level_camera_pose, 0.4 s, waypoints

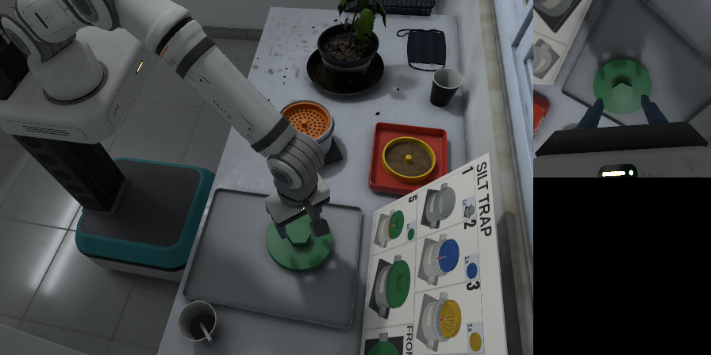R 0 726 356, 0 100 1, -88 0 -47, 68. Base. Camera 819, -7 84 54, 100 9 0
R500681339500600501412500453068 B500500500

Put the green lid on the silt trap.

R500694339500600500412500453068
